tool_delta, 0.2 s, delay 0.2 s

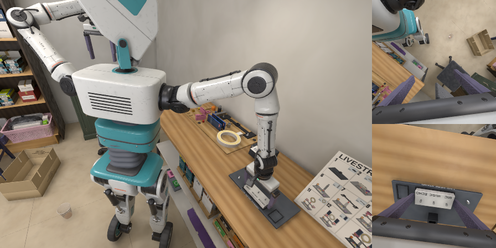R 380 683 464, 23 97 12, -48 0 88, 128. L -461 248 1005, 0 100 0, -98 0 19, 128. Base. Camera 720, 3 56 83, 100 -6 0

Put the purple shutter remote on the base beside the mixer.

R479503464500502505492 B500500500
